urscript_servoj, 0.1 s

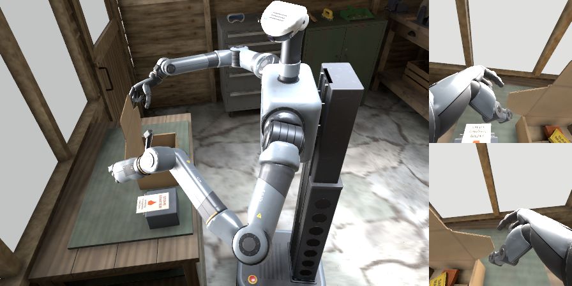R joints 46 72 -42 96 95 -39 43, 683 -231 216, 3 70 -71, 100 -5 0, 37, tips 17 10 124, 27 83 125, 6 43 75, -13 40 66. L joints 13 58 -18 129 32 -60 95, 588 193 216, 33 -62 -71, -88 -47 0, 38, tips 17 -9 124, 27 -83 125, 6 -44 75, -13 -40 66. Torso joints 716. Base. Camera 153 878 893, 13 -77 -62, -99 -12 -7
servoj([0.7981, 1.2518, -0.7264, 1.6729, 1.6578, -0.6767, 0.7488]) # right
rq_move(157) # right
set_thumb([0.017, 0.010, 0.124]) # right
set_index([0.027, 0.083, 0.125]) # right
set_middle([0.006, 0.043, 0.075]) # right
set_ring([-0.013, 0.040, 0.066]) # right
servoj([0.2221, 1.0066, -0.3149, 2.2600, 0.5571, -1.0478, 1.6632]) # left
rq_move(155) # left
set_thumb([0.017, -0.009, 0.124]) # left
set_index([0.027, -0.083, 0.125]) # left
set_middle([0.006, -0.044, 0.075]) # left
set_ring([-0.013, -0.040, 0.066]) # left
set_torso([0.716])
set_base([0.000, 0.000, 0.0000])

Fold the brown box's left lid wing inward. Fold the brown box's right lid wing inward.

servoj([0.7974, 1.2377, -0.7358, 1.6714, 1.6489, -0.6695, 0.7464]) # right
rq_move(168) # right
set_thumb([0.017, 0.014, 0.124]) # right
set_index([0.026, 0.079, 0.125]) # right
set_middle([0.006, 0.044, 0.075]) # right
set_ring([-0.013, 0.040, 0.067]) # right
servoj([0.2333, 0.9883, -0.3399, 2.2443, 0.5327, -1.0441, 1.6668]) # left
rq_move(166) # left
set_thumb([0.017, -0.013, 0.124]) # left
set_index([0.026, -0.079, 0.125]) # left
set_ring([-0.013, -0.040, 0.067]) # left
set_base([0.000, 0.000, -0.0004])
